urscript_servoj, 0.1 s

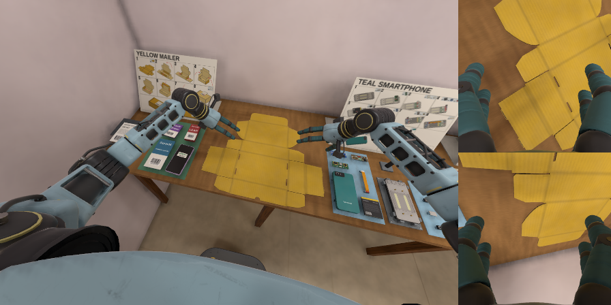R joints 53 45 -56 80 72 -65 -68, 611 -227 126, 32 30 -90, -10 95 29, 112, tips 19 -66 131, 19 66 131, -19 66 131, -19 -66 131. L joints 42 32 -40 81 64 -69 89, 604 145 123, 31 -47 -83, -50 -82 28, 112, tips 19 66 131, 19 -66 131, -19 -66 131, -19 66 131. Torso joints 763. Base. Head 12 55. Camera 133 23 649, 55 11 -82, 21 -98 0
servoj([0.9241, 0.7911, -0.9818, 1.3921, 1.2646, -1.1300, -1.1904]) # right
rq_move(0) # right
set_thumb([0.019, -0.066, 0.131]) # right
set_index([0.019, 0.066, 0.131]) # right
set_middle([-0.019, 0.066, 0.131]) # right
set_ring([-0.019, -0.066, 0.131]) # right
servoj([0.7255, 0.5532, -0.6949, 1.4188, 1.1120, -1.2006, 1.5551]) # left
rq_move(0) # left
set_thumb([0.019, 0.066, 0.131]) # left
set_index([0.019, -0.066, 0.131]) # left
set_middle([-0.019, -0.066, 0.131]) # left
set_ring([-0.019, 0.066, 0.131]) # left
set_torso([0.763])
set_base([0.000, 0.000, 0.0000])
set_head([0.2088, 0.9594])

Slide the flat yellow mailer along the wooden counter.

servoj([0.7281, 0.5520, -0.6917, 1.4151, 1.1208, -1.2162, 1.5768]) # left
set_base([0.000, 0.000, 0.0002])
